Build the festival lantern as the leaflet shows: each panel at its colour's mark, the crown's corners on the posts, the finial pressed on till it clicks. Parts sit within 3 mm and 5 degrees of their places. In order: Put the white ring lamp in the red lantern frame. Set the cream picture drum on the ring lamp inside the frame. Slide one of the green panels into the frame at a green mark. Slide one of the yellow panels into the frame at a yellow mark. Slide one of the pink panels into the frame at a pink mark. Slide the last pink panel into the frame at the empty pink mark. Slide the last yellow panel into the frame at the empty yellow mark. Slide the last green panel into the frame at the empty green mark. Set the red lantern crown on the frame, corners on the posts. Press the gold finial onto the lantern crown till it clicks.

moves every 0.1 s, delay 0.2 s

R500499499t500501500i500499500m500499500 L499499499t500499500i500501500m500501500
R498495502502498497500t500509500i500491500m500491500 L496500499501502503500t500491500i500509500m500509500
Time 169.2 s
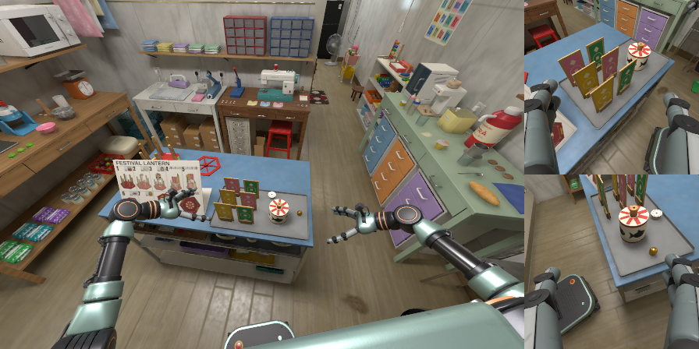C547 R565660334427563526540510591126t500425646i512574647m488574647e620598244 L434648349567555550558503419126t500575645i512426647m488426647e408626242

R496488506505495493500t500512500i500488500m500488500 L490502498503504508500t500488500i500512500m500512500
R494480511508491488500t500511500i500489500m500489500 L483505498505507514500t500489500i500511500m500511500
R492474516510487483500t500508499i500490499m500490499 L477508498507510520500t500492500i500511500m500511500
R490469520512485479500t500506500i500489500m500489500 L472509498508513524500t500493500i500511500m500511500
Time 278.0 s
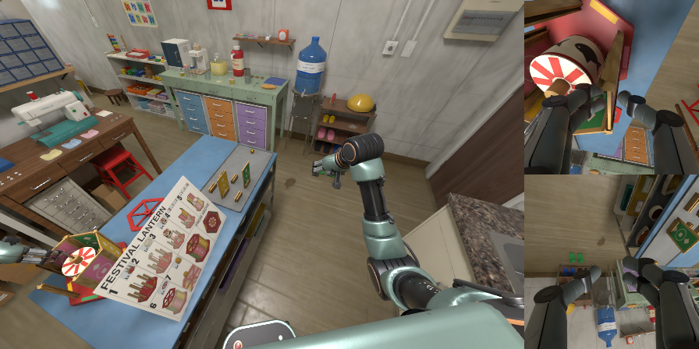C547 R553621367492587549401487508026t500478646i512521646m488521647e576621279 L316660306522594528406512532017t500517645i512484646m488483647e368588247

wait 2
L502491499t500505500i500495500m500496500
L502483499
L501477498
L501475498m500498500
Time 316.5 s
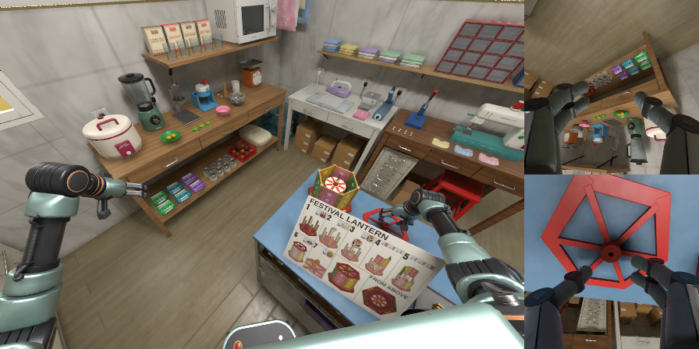C547 R643686353508597521409498542048t500467646i512532646m488532647e609605270 L386622342493587549401500486056t500537645i512464646m488464646e386612245

R499498499
hold
R499498499
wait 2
R499507499t500503500i500497500m500497500
R499514499501499501500t500505499
R499518499t500503500
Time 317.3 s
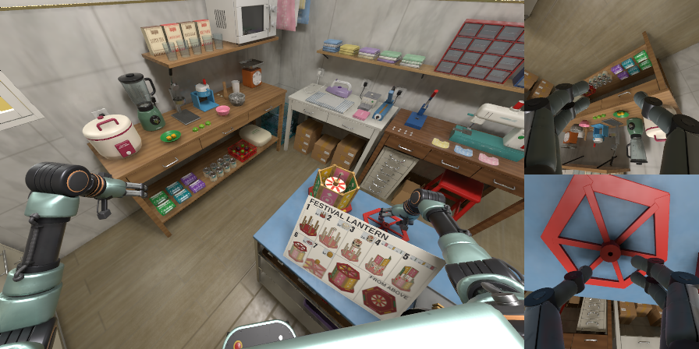C547 R642687353508597521409498542047t500467646i512532646m488532647e608605271 L386622342493587549401500486056t500537645i512464646m488464646e386612245

R500517500t500506499i500496500m500496500
R500514499t500499500i500499500m500499500
R500509499
R500505499i500501500m500501500
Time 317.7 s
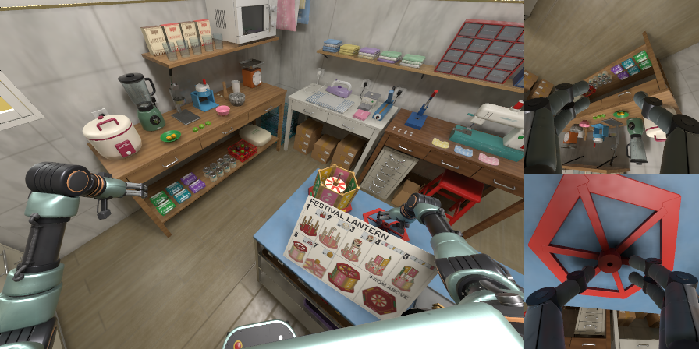C547 R642694353506597522409497541038t500472645i512528646m488528647e604607275 L386622342493587549401500486056t500537645i512464646m488464646e386612245

hold
hold
Rt500503500i500496500m500496500
Rt500504500
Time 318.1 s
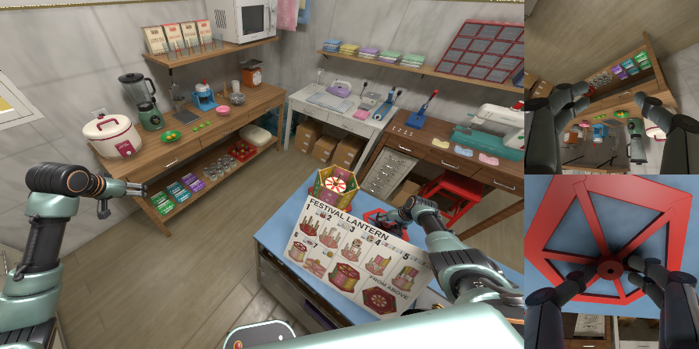C547 R642696353506597522409497541041t500470645i512528646m488528646e603607276 L386622342493587549401500486056t500537645i512464646m488464646e386612245

Rt500504500i500496500m500496500
Rt500504500i500496500m500496500
Rt500504500i500496500m500496500
Rt500504500i500496500m500496500
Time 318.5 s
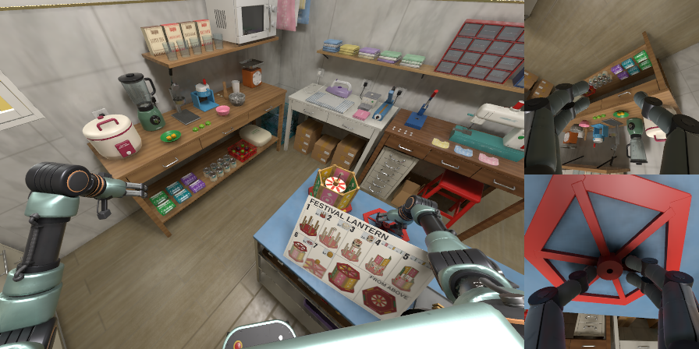C547 R642695353506597522409497541033t500474645i512524646m488525646e603607276 L386622342493587549401500486056t500537645i512464646m488464646e386612245

Rt500501500i500496500m500496500
R499499499t500498500i500501500m500496500
Ri500501500m500496500
Rm500496500
Rm500496500
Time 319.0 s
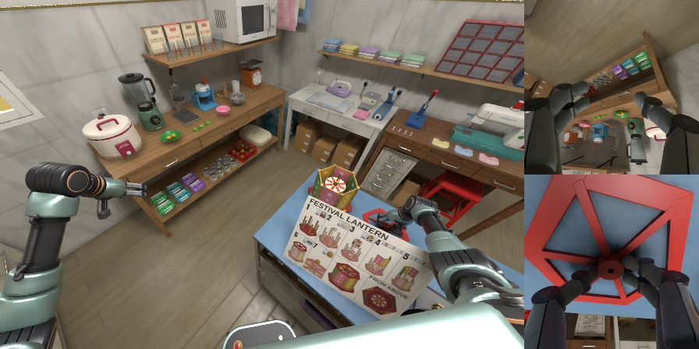C547 R642696353506597522409497541028t500475645i512522646m488520646e603607276 L386622342493587549401500486056t500537645i512464646m488464646e386612245

Rm500496500
Rm500496500
Rm500496500
Rm500496500
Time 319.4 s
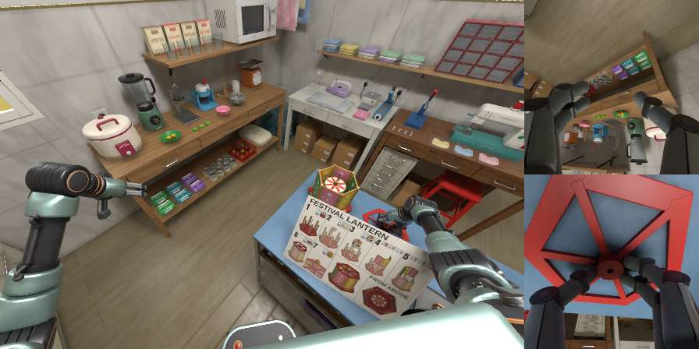C547 R642696353506597522409497541027t500474645i512522647m488515646e603607276 L386622342493587549401500486056t500537645i512464646m488464646e386612245

Rm500496500
Rm500495500
Rm500495500
Rt500503499i500498499m500498499
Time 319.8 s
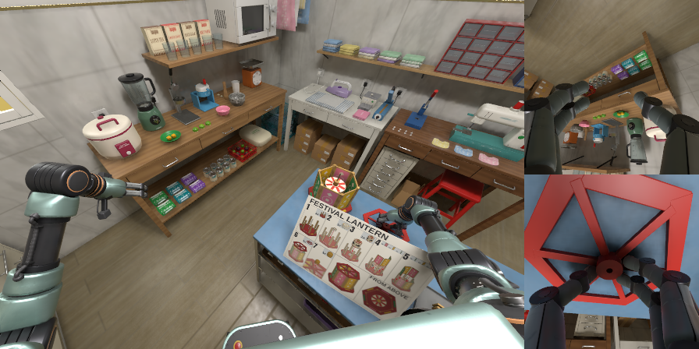C547 R642696353506597522409497541025t500474645i512522647m488511647e603607276 L386622342493587549401500486056t500537645i512464646m488464646e386612245

Rt500508498i500494498m500496497
hold
Rm500495498
Rt500508498i500495499m500493497
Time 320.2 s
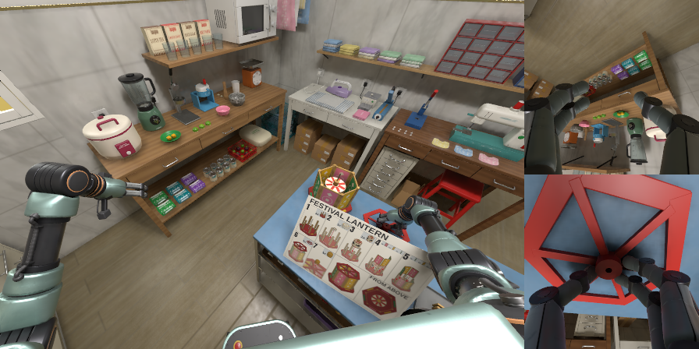C547 R642696353506597522409497541022t500476645i512520645m488511646e603607276 L386622342493587549401500486056t500537645i512464646m488464646e386612245

Rt500509498i500494499m500491497
Rt500510497i500493498
R500497499t500510497i500492498m500490496
R500488499
R500477499t500511497
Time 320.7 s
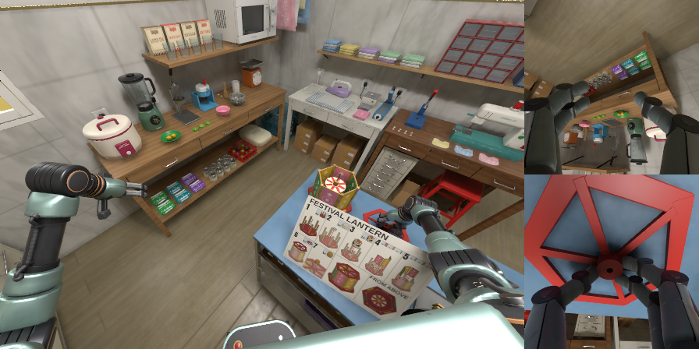C547 R642695353506597522409497541020t500477645i512519646m488510646e603607276 L386622342493587549401500486056t500537645i512464646m488464646e386612245

R500464498
R500456498
R499450499i500492498m500490496
R499447499t500513495i500491497m500488495
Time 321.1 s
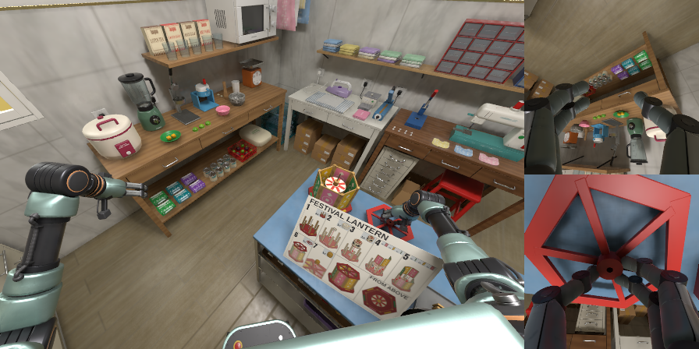C547 R642680353507597522409497541020t500477645i512519646m488510646e611604268 L386622342493587549401500486056t500537645i512464646m488464646e386612245

R499445499t500515495i500490497m500487495
R498446500t500516494i500489496
R493447504501500500500m500486494
R485451508502499499500
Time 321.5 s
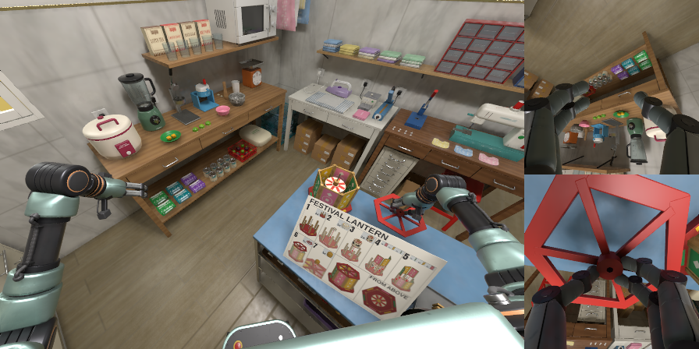C547 R642660353507597522409497541019t500478645i512518646m488510646e621593263 L386622342493587549401500486056t500537645i512464646m488464646e386612245

R475459514504499497500
R467466520506498496500
R461473524506498497500
R459478525505498498500
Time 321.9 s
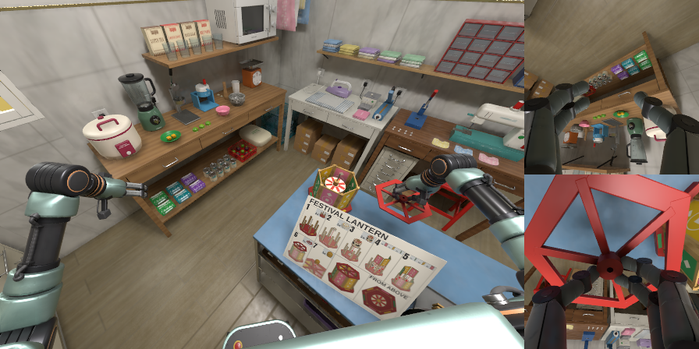C547 R632642360510595528408499539019t500478645i512518646m488510646e623587264 L386622342493587549401500486056t500537645i512464646m488464646e386612245

R457482527505498498500
R457485528504498499500
R457489528501497501500
R456491528499497502500
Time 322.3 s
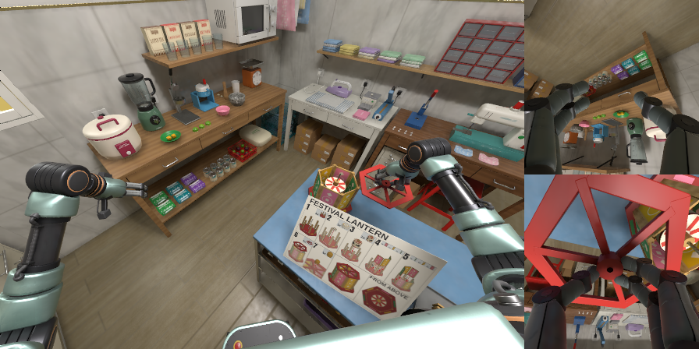C547 R613634373511593535407498536019t500478645i512518646m488510646e612599274 L386622342493587549401500486056t500537645i512464646m488464646e386612245

R456496528497498502500
R457500528495498502500
R460504526494498502500
R465506522494498502500
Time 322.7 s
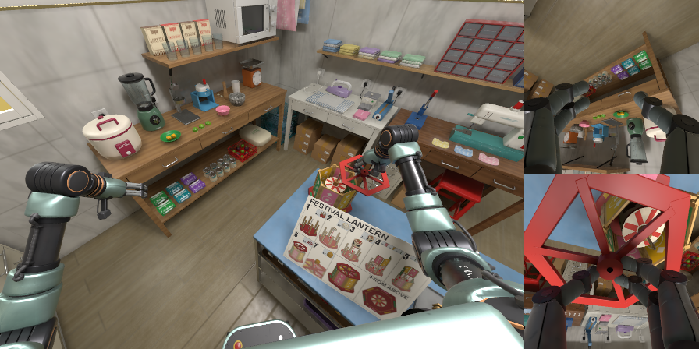C547 R597634384507595530406497533019t500478645i512518646m488510646e592605291 L386622342493587549401500486056t500537645i512464646m488464646e386612245

R474505516495498502500
R483503510496499501500
R493501504t500513496i500490497m500488496
R498500500t500511497i500492498m500490497
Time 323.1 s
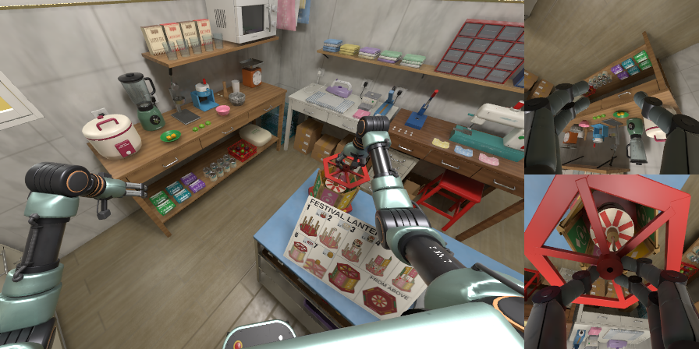C547 R585636392504597522405497531019t500478645i512518646m488510646e579601301 L386622342493587549401500486056t500537645i512464646m488464646e386612245

hold
Ri500493498
hold
hold
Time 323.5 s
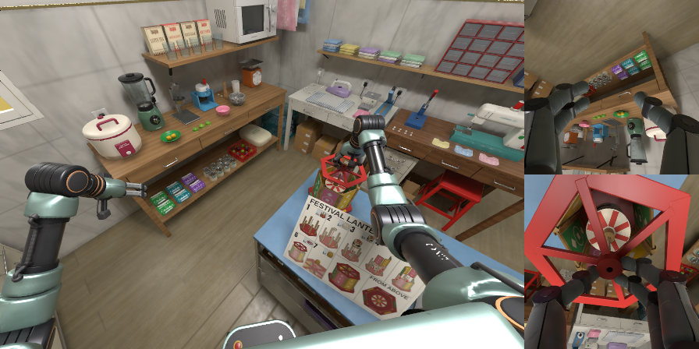C547 R585636392505597523405497531020t500477645i512518646m488510647e578601302 L386622342493587549401500486056t500537645i512464646m488464646e386612245

hold
R501499498
hold
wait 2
R500504499498500501500
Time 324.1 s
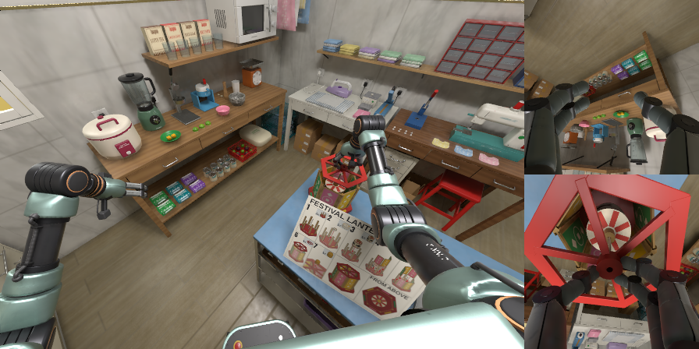C547 R585636392505597523405497531020t500477645i512518646m488510647e578601302 L386622342493587549401500486056t500537645i512464646m488464646e386612245

R500509500496499502500
R499510500
R499509499498500501500
R500505498499500500500
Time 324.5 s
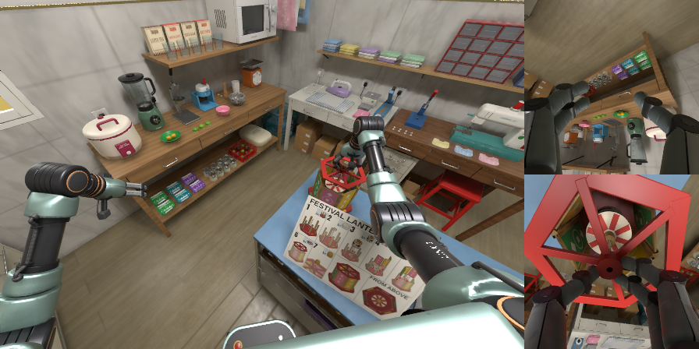C547 R585640392503598519405497531020t500477645i512518646m488510647e577600303 L386622342493587549401500486056t500537645i512464646m488464646e386612245

hold
hold
hold
R500501498
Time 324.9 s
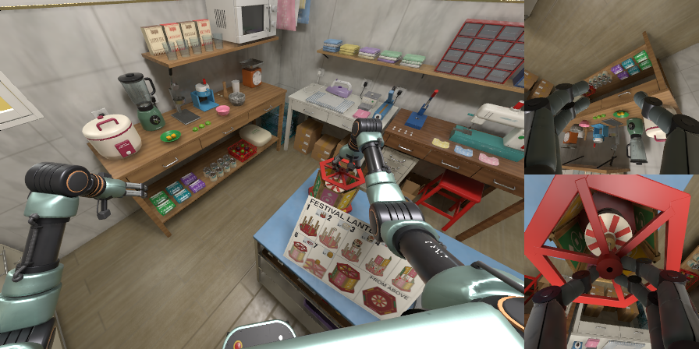C547 R585641392503598518405497531020t500477645i512518646m488510647e577600303 L386622342493587549401500486056t500537645i512464646m488464646e386612245

R500502498
R500503499
R500503499
R500503499
R500503498
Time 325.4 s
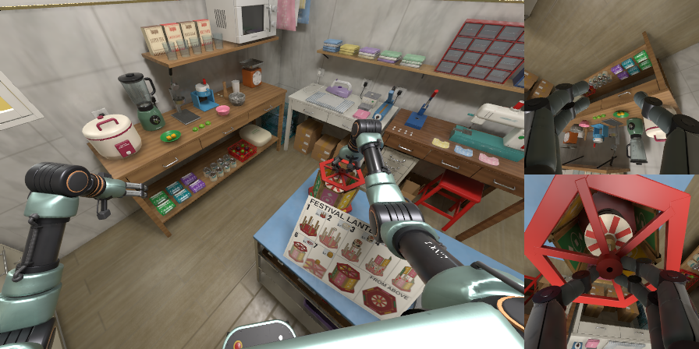C547 R585643392503598518405497531020t500477645i512518646m488510647e577600303 L386622342493587549401500486056t500537645i512464646m488464646e386612245

R500503499
R500503499
R501502499
hold
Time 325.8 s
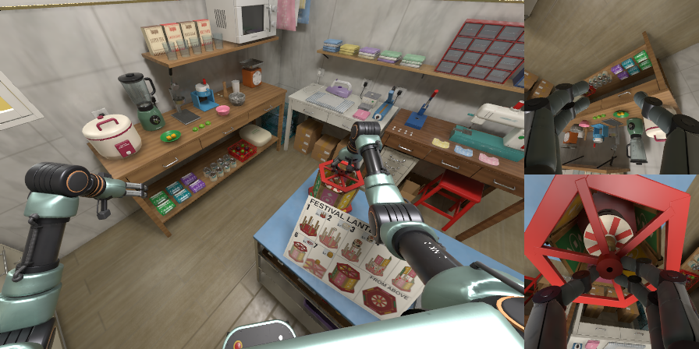C547 R585645392503598518405497531020t500477645i512518646m488510647e576601303 L386622342493587549401500486056t500537645i512464646m488464646e386612245

hold
R500498498
hold
R500500498
R500504499
R500508499
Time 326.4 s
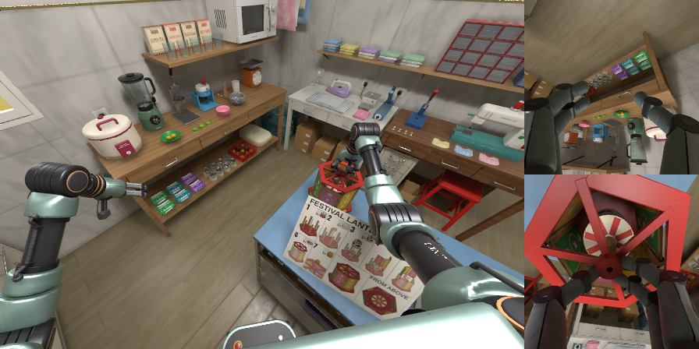C547 R585645392503598518405497531020t500477645i512518646m488510647e577601303 L386622342493587549401500486056t500537645i512464646m488464646e386612245

R500510499
R500510498
R500508498
R500505498t500509497i500494498m500493497
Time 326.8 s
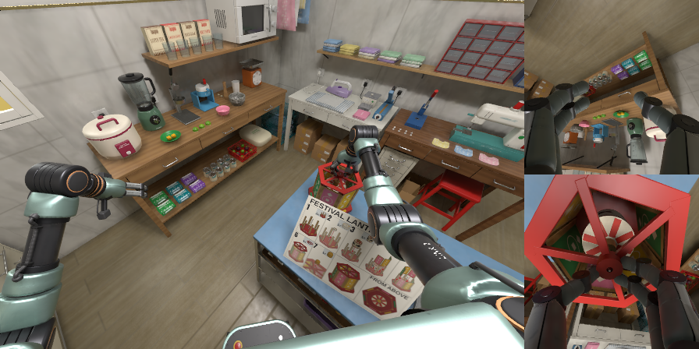C547 R585649392503598518405497531020t500477645i512518646m488510647e576602302 L386622342493587549401500486056t500537645i512464646m488464646e386612245

R500502498t500503499i500498499m500497499
Rt500499500i500501500m500501500
Rt500498500i500502500m500502500
Rt500497500i500503500m500503500
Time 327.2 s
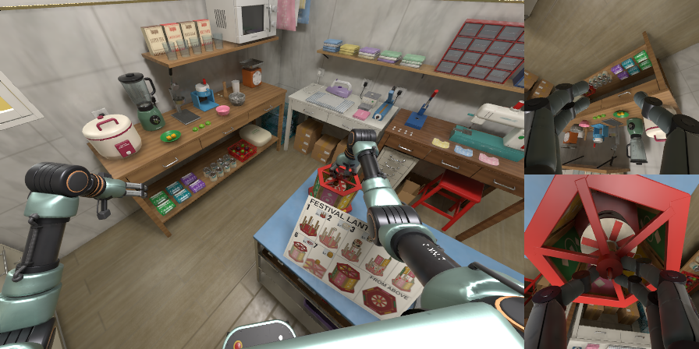C547 R585651392503598518405497531022t500476645i512519646m488511647e576602302 L386622342493587549401500486056t500537645i512464646m488464646e386612245

Rt500496500i500504500m500504500
Rt500493500i500506500m500516499
Rt500496500
R500499499t500501500i500504500m500511500
hold
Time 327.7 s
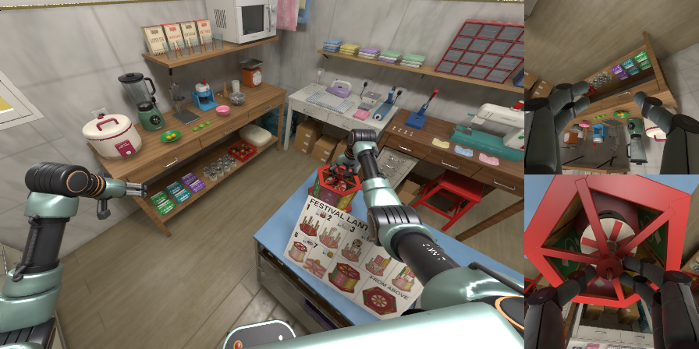C547 R585651392503598518405497531039t500469646i512525646m488525646e576602302 L386622342493587549401500486056t500537645i512464646m488464646e386612245

hold
Rt500501500
Rm500502500
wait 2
R500490498t500496500i500504500m500506500
R501479498m500507500
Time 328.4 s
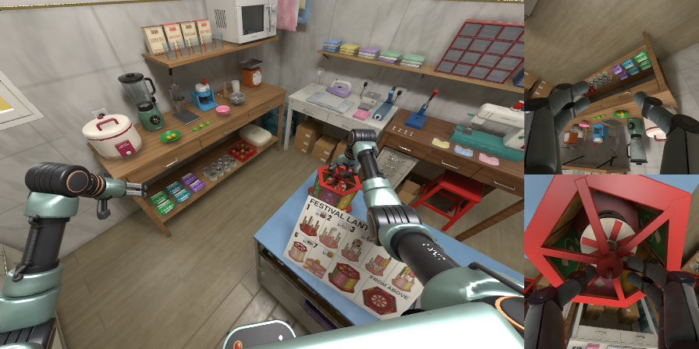C547 R585651392503598518405497531038t500472646i512527646m488527646e576602302 L386622342493587549401500486056t500537645i512464646m488464646e386612245

R506470496501503500500m500505500
R511469493503505499500m500501500
R519480488506509499500m500499500
R527491484509512498500
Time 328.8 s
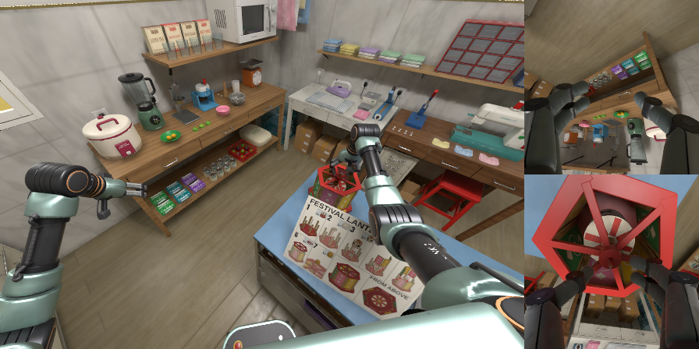C547 R586643391503598519406497533046t500468646i512531646m488532646e579602301 L386622342493587549401500486056t500537645i512464646m488464646e386612245

R530497482510514498500
R530498482510514498500
R526498485508512497500
R522498487507510497500
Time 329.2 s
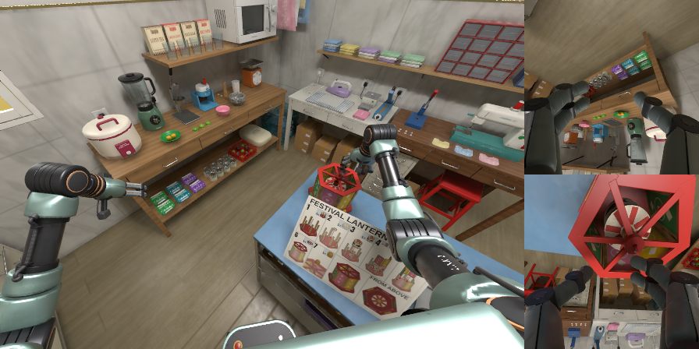C547 R599639384512594532414494551046t500468646i512531646m488532647e591607290 L386622342493587549401500486056t500537645i512464646m488464646e386612245

R516497490505508498500
R511498493503505499500
R505499496502502499500
hold
